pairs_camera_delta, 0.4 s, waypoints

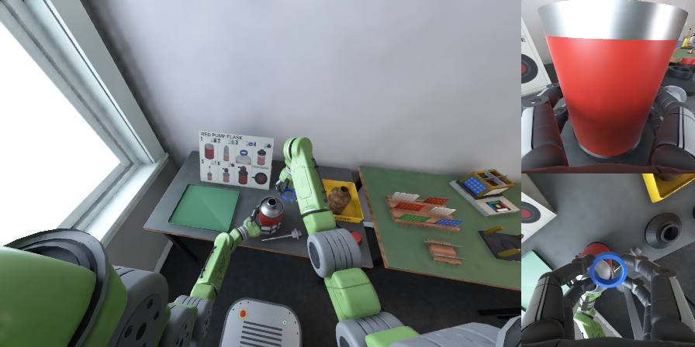R 123 88 755, 0 65 76, 78 47 -41, 35, tips 20 -25 146, 18 26 146, -18 26 146, -18 -26 146. L 50 212 870, 80 -36 48, 59 61 -53, 103, tips 18 60 148, 18 -59 147, -18 -58 147, -18 60 147. Base. Camera 852, 0 -66 -75

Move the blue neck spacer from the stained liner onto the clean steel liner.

R: position x=-68 y=+16 z=-4 rotation rx=-0.1 ry=-0.3 rz=+0.2 grip=-15 thumb thumb_x=-2 thumb_y=+26 thumb_z=-11 index index_x=+1 index_y=-38 index_z=-18 middle middle_x=+1 middle_y=-38 middle_z=-18 ring ring_x=+1 ring_y=+38 ring_z=-18 | L: position x=+0 y=+0 z=+0 rotation rx=+0.0 ry=+0.1 rz=+0.0 grip=-15 thumb thumb_x=+0 thumb_y=-39 thumb_z=-2 index index_x=+0 index_y=+62 index_z=-13 middle middle_x=-1 middle_y=+60 middle_z=-12 ring ring_x=+0 ring_y=-61 ring_z=-11 | base forward=+0 left=+0 turn_left=+0.0
